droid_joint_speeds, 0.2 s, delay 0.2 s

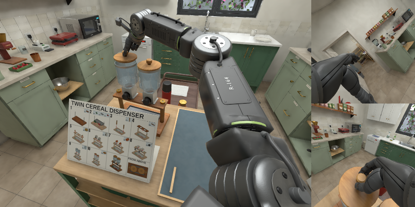R joints 114 47 -110 51 93 -54 59, 713 -428 415, 34 36 -87, 73 -69 0, 20, tips 14 21 104, 20 53 106, 5 54 105, -8 36 47, -18 35 43. L joints 133 70 -115 116 50 -61 66, 575 329 451, 50 9 -86, -85 -15 -50, 81, tips 13 26 94, 17 -104 94, 3 -105 96, -10 -105 93, -25 -101 75. Torso joints 850. Base. Head -44 39. Camera 117 -60 652, 56 -54 -63, -69 -72 0

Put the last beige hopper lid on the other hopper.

[-0.04, 0.00, -0.01, 0.03, -0.04, 0.01, 0.03, 0.94, 0.000, 0.000, 0.000, 0.000, 0.000, 0.000, 0.000, 0.000, 0.000, 0.000, 0.000, 0.000, 0.000, 0.000, 0.000, 0.00, 0.00, 0.00, 0.00, 0.00, 0.00, 0.00, 0.00, 0.000, 0.000, 0.000, 0.000, 0.000, 0.000, 0.000, 0.000, 0.000, 0.000, 0.000, 0.000, 0.000, 0.000, 0.000, 0.000, 0.000, 0.000, 0.00, 0.00, 0.00]
